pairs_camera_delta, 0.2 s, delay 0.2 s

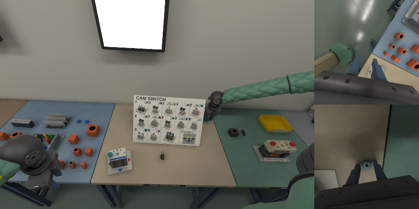R 372 109 1053, -5 73 68, 97 -12 19, 37. L -369 277 524, -5 73 68, -25 -67 70, 33. Base. Camera 1681, 5 -73 -69

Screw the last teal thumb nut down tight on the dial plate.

R: position x=+0 y=+2 z=+1 rotation rx=+0.4 ry=-0.8 rz=+0.1 grip=-18 | L: position x=+0 y=+0 z=-1 rotation rx=+0.1 ry=+0.0 rz=+0.0 | base forward=+0 left=+0 turn_left=+0.0
